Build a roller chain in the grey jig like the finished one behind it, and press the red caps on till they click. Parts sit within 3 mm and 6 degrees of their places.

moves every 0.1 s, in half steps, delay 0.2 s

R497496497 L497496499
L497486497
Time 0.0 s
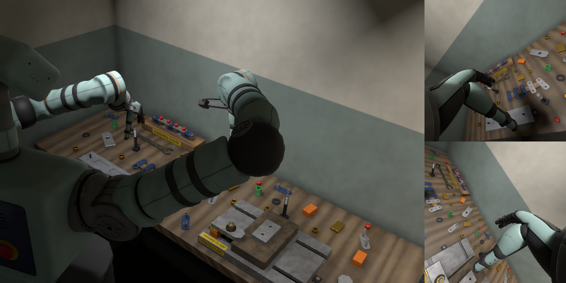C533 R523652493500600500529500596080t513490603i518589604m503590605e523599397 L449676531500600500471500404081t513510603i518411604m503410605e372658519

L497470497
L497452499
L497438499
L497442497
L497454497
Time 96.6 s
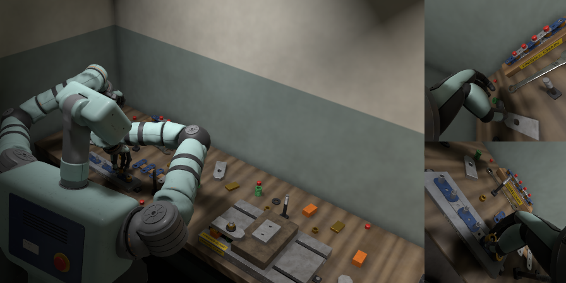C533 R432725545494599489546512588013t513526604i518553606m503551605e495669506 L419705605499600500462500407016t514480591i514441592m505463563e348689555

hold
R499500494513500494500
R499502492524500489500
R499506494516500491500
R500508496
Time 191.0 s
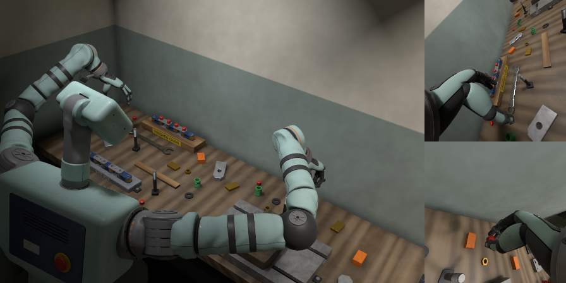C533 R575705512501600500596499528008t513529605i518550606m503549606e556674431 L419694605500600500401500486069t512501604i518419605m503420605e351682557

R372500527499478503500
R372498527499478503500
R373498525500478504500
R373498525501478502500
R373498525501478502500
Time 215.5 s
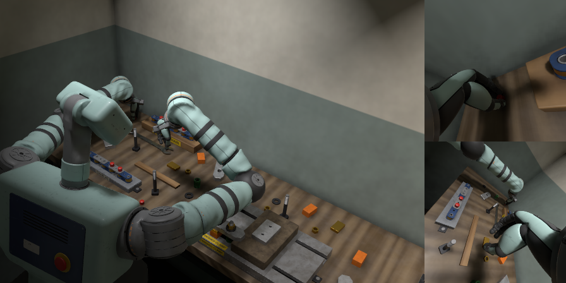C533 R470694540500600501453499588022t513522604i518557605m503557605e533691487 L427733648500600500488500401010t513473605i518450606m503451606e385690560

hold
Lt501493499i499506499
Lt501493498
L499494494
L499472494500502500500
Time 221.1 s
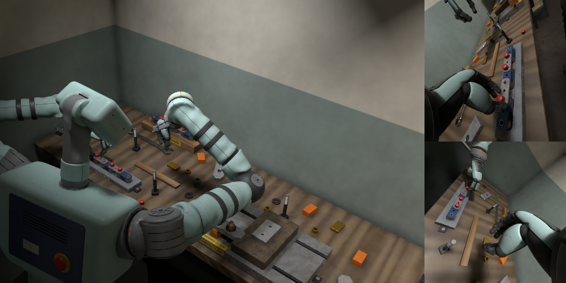C533 R470694540500600500453500588022t513522604i518557605m503557605e533691487 L408722563499600500400500496022t512478605i518444606m503444606e319678535

Lt500500499
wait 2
L500492500
L499486503
L503482503
L509482500
L514486498
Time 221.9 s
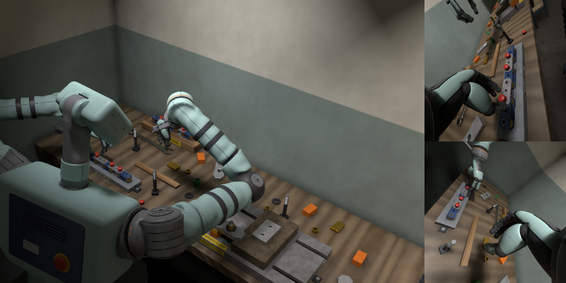C533 R470694540500600501453499588022t513522604i518557605m503557605e533691487 L409720564499600500400499496022t512478604i518443606m503443606e319677535

L519492498
L519496498
L513500499
L505502498
L501504497
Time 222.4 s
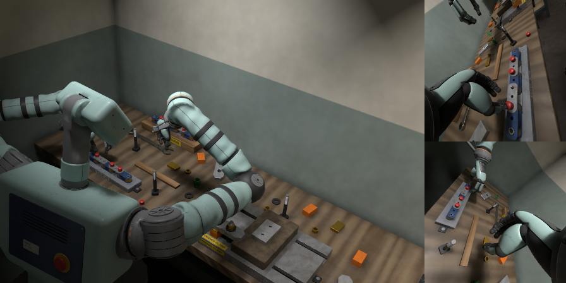C533 R470694540500600500453500588022t513522604i518557605m503557605e533691487 L413719564499600500400499496022t512478604i518443606m503443606e322681539

L501506497
L502508499
L501514502
L501518502
L501520502t500499501
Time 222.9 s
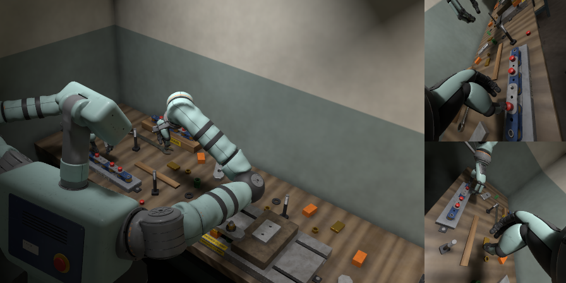C533 R470694539500600501453499588022t513522604i518557605m503557605e533691487 L413720564499600501400499496023t513479604i518443606m503443606e322682539

hold
hold
R509492520 L502494499498502496500
R521488541 L510470489498506496500t500501501i500498499m500498499
R527488554e481504515 L536458459501514497500
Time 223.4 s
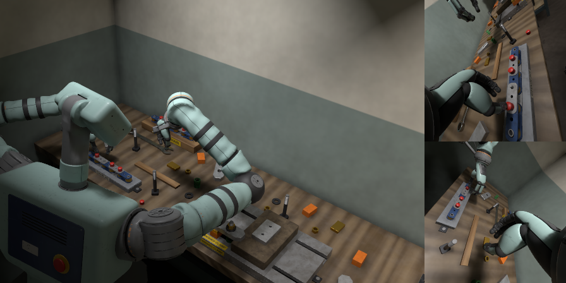C533 R471694541500600500453500588022t513522604i518557605m503557605e533691487 L413720564499600500400499496022t513478605i518443606m503443606e323682540

R529492555500500500500e477510517 L563464425502524499500t500502500m500498500
R526502543e480512514 L576478411500532500500i500499500
R520508528e486514508 L580490406499538498500
R510504513 L582496406499540498500
R503500501 L582498406500542500500
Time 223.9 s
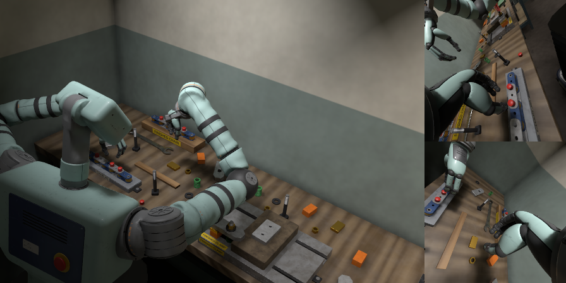C533 R478694555500600499453500588022t513522604i518557605m503557605e528693491 L430714546499600500402499521026t513480605i518441605m503441605e337686550

L583502407500542500500
L579512409499538498500
L566534424499532498500
L550552445499524498500
L525552469499514498500
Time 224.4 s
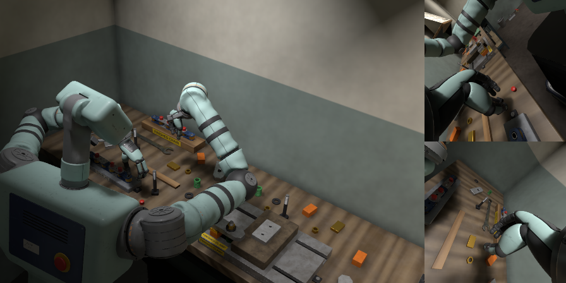C533 R478694555500600500453500588022t513522604i518557605m503557605e528693491 L451718522499600501416499554027t513480605i518441605m503441605e367693560

L508540488499506498500
L500520496
hold
hold
L499498498
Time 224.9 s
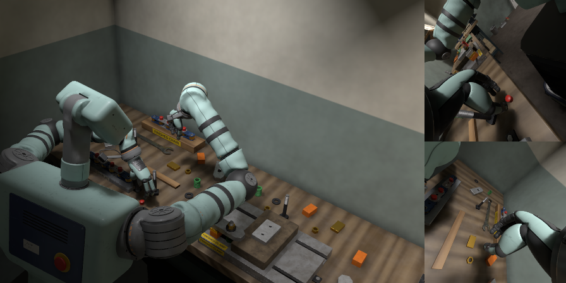C533 R478694555500600500453500588022t513522604i518557605m503557605e528693491 L454727518500600500420500560027t513480605i518441605m503441605e372701559

hold
hold
L498498501
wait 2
L499498498
hold
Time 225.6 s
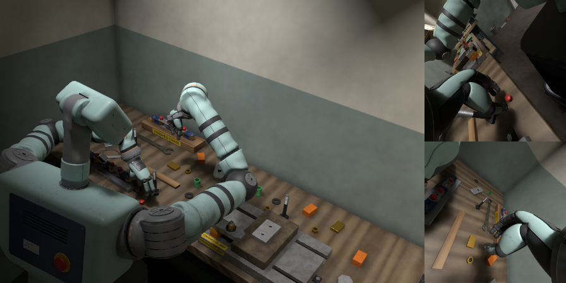C533 R478694555500600500453500588022t513522604i518557605m503557605e528693491 L454727518500600500420500560027t513480605i518441605m503441605e371701559

hold
L499512492
L498526486t500498500i500502500m500502500
L497528488t500495499
L498524495498502501500t500492498i500503499m500502499
L498512496t500498500i499500500m500501500
L501502497t500502500i500501500
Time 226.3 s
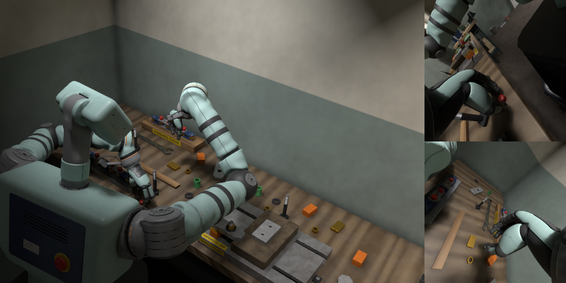C533 R478694555500600500453500588022t513522604i518557605m503557605e528693491 L454733517500600500420500560021t513476604i518443605m503443605e371705558

Li500500501
Lt500499500m500502500
Lt500496500i500504500m500505500
Li500505500m500505500
Lt500496500i500506500m500505500
Lt500497500i500505500m500505500
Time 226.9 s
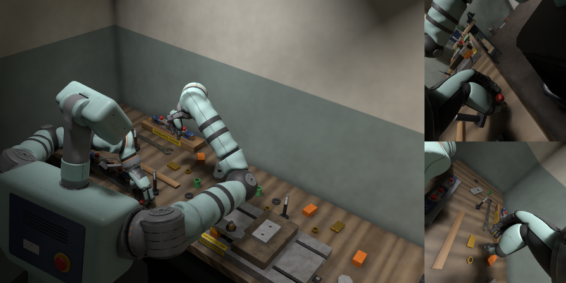C533 R478694555500600500453500588022t513522604i518557605m503557605e528693491 L454734516500600499420500561017t513475604i518445605m503446605e371706558

Lt500497500i500506500m500505500
Lt500501500i500501500m500505500
Lt499500500i500502500m500502500
Lt500495499i500504499m500501499
Lt501492498i500505498
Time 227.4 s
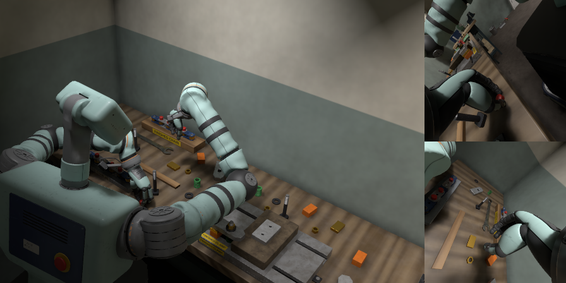C533 R478694555500600500453500588022t513522604i518557605m503557605e528693491 L454734516500600499420500561010t513474605i518450606m503452606e371706558

Lm500501499
Lm500502499
Lt501495499
Li499504499
hold
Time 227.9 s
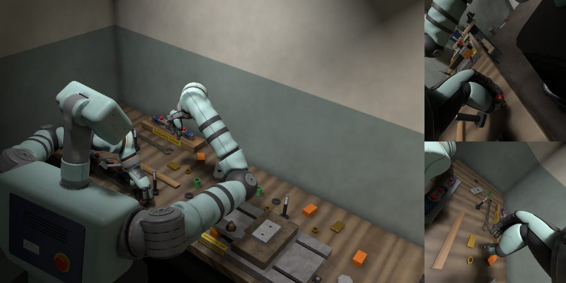C533 R478694555500600500453500588022t513522604i518557605m503557605e528693491 L454734516500600499420500561008t513472604i518451605m503452605e371706558

L499492498
L499472498502498499500
L496450502503494501500
L485426511501486502500
L471412528500478500500
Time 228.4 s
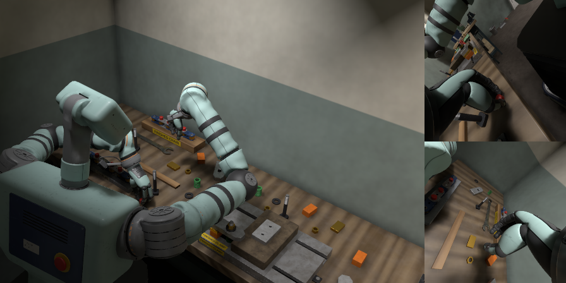C533 R478694555500600500453500588022t513522604i518557605m503557605e528693491 L454731517500600500420500560009t513473605i517451606m503452605e371704558

L449430552500470500500e423450495
L428456570500462500500t500493498e394468480
L420478580500458500500
L417492584500458500500i500505499
L417500584500460500500t500493498
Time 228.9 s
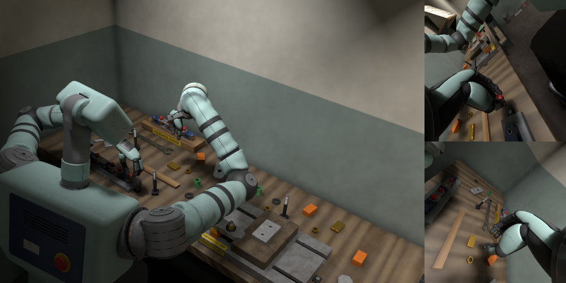C533 R478694555500600500453500588022t513522604i518557605m503557605e528693491 L441713530500600500406500535009t513473604i517451606m503452605e348687556

L419504583501462502500
L426512575501468502500
L438522561501476502500
L462530537501486502500
L485530516501494502500
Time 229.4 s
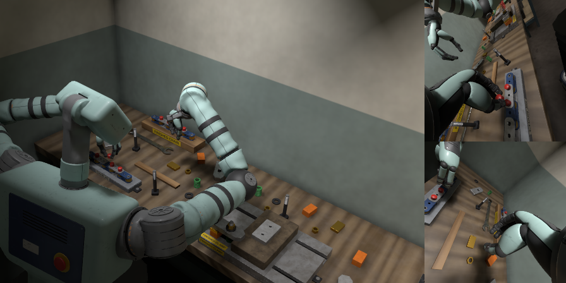C533 R478694555500600500453500588022t513522604i518557605m503557605e528693490 L419715553500600499400500501008t513472604i518451606m503452605e324679540

L497518503
L501504497
L500498496
hold
hold
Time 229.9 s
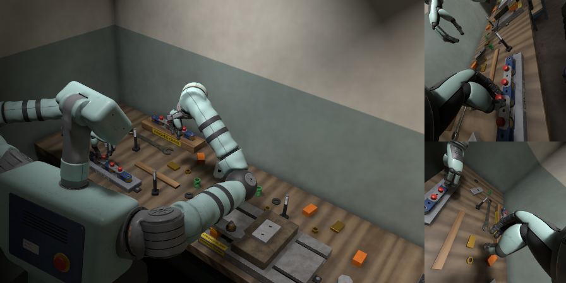C533 R478694555500600500453500588022t513522604i518557605m503557605e528693491 L416721557500600499400500497008t513472604i518451606m503452605e322680539

hold
hold
L503496497
hold
hold
hold
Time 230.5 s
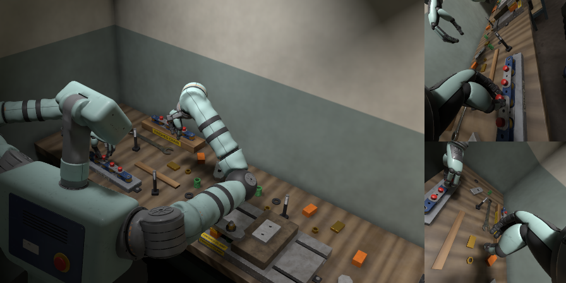C533 R478694555500600500453500588022t513522604i518557605m503557605e528693491 L416720557499600500400499497008t513472604i518451606m503452605e323680539

L501500497
L501502497
L500502496
L500502496
L499504498
L499504498
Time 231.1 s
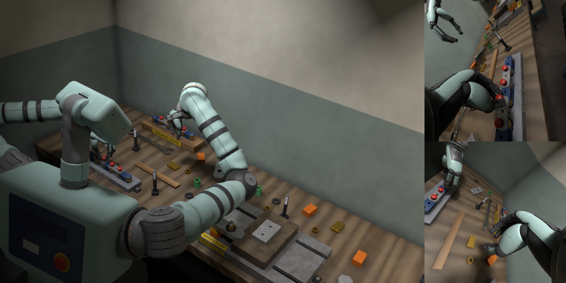C533 R478694555500600500453500588022t513522604i518557605m503557605e528693491 L416722556500600500400500497008t513472604i518451606m503452605e323681539

hold
L501498497
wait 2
Lt500495499i500504499
Lt500498500i500501500m500501500
Lt500501500i500499500m500499500
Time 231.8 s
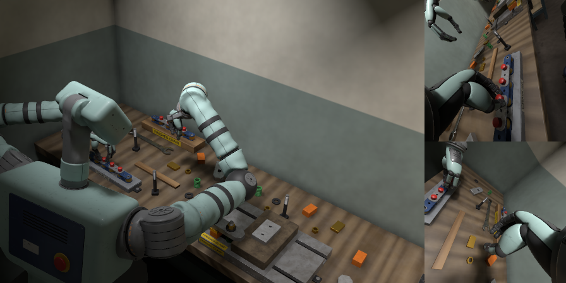C533 R478694555500600500453500588022t513522604i518557605m503557605e528693491 L416723556500600500400500497008t513472604i518451606m503452605e323681539

Lt500501500i500498500m500498500
Lt500502500i500498500m500498500
Lt500502500i500497500m500497500
Lt500505500i500493500m500493500
hold
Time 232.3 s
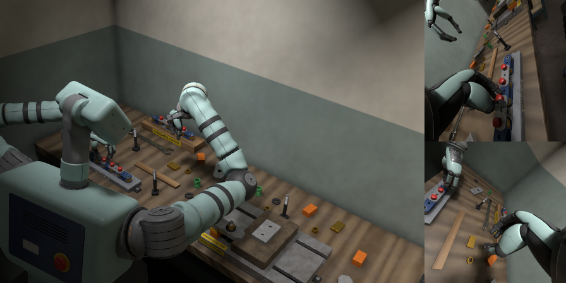C533 R478694555500600500453500588022t513522604i518557605m503557605e528693491 L416723556500600500400500497013t512475605i518449606m503449606e323681539

Lt500502500i500496499
hold
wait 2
L501496497
L501488502
L502480504
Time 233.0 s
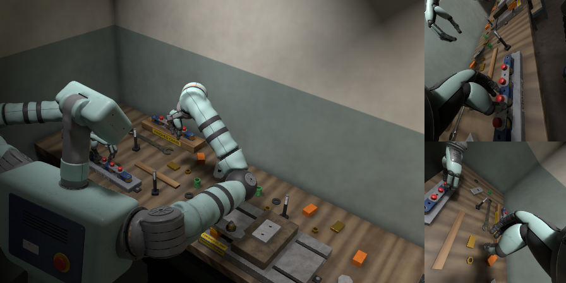C533 R478694555500600500453500588022t513522604i518557605m503557605e528693491 L416723556500600500400500497022t512478605i518443605m503443606e323681539

L505478502
L513482499
L519488498
L522494499502498499500
L515500500
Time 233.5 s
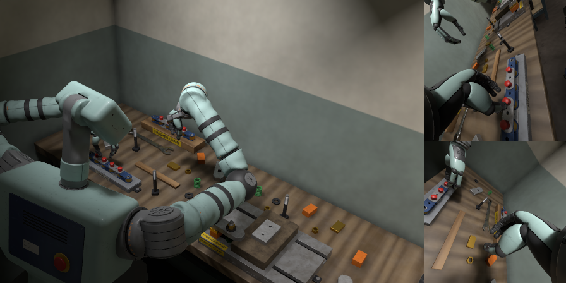C533 R478694555500600500453500588022t513522604i518557605m503557605e528693491 L418719557499600500400499497022t512478605i518443605m503443606e324681541

L508502499500500500500
L504504498
L501506497
L501508497
L500512500
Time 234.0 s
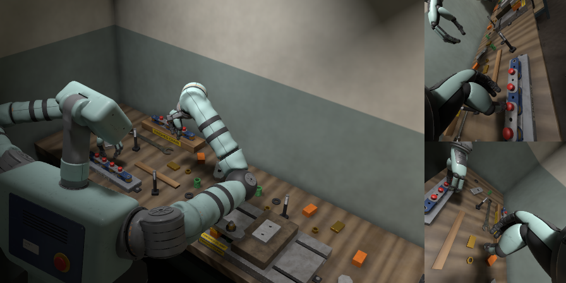C533 R478694555500600500453500588022t513522604i518557605m503557605e528693491 L421720558500600500400500496022t512478605i518443605m503443606e327684543

L501516502t501500500
L501520502
hold
hold
L500496500t501504500i500497500m500497499
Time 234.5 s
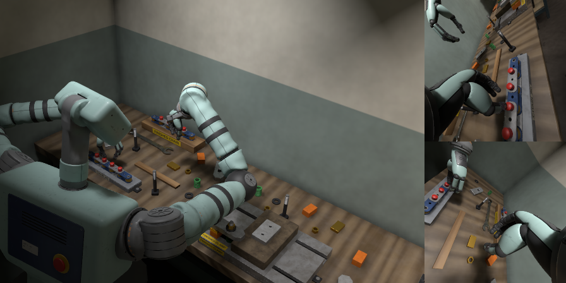C533 R478694555500600500453500588022t513522604i518557605m503557605e528694491 L421720558499600500400499496022t512478604i518443605m503443606e328684544

L499470498t501510500i500491500m500491499
L493432490t500516500i500486500m500486500
L484406474t500516500i499484500m500484500
L469416451
L455438435
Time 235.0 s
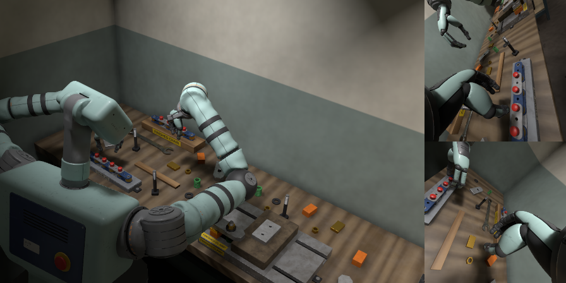C533 R478694556500600500453500588022t513522604i518557605m503557605e528693491 L420711557499600500400499496043t513489604i518433605m503433605e327680543

L459460444t500502500i500498500
L471478460
L485490481
hold
hold
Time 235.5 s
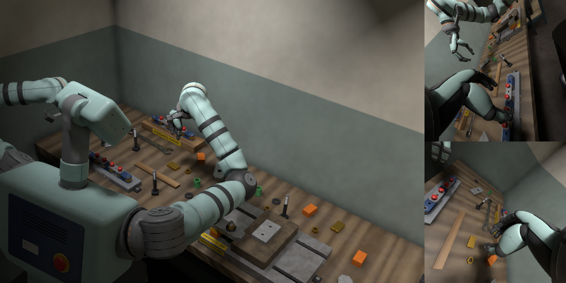C533 R478694555500600500453500588022t513522604i518557605m503557605e528693491 L410699544500600500400500496060t513497604i518425605m503425605e317662527

hold
hold
hold
L498498496
L498498496
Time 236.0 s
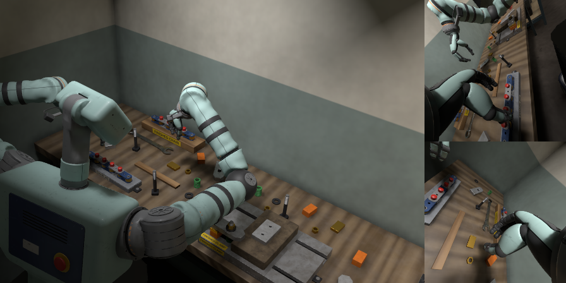C533 R478694555500600500453500588022t513522604i518557605m503557605e528693491 L410699545500600500400500496060t513497604i518425605m503425605e317662527

hold
hold
hold
hold
hold
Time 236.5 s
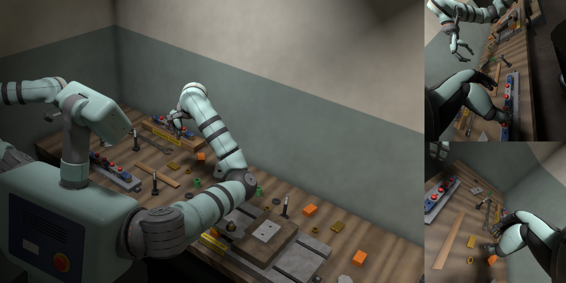C533 R478694555500600500453500588022t513522604i518557605m503557605e528693491 L410699545500600500400500496060t513497604i518425605m503425605e317661527

hold
hold
hold
hold
hold
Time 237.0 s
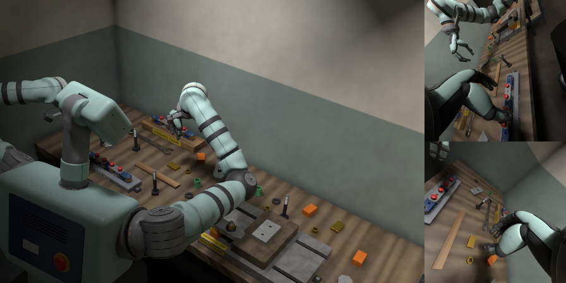C533 R478694555500600500453500588022t513522604i518557605m503557605e528693491 L410699545500600500400500496060t513497604i518425605m503425605e317661527

done
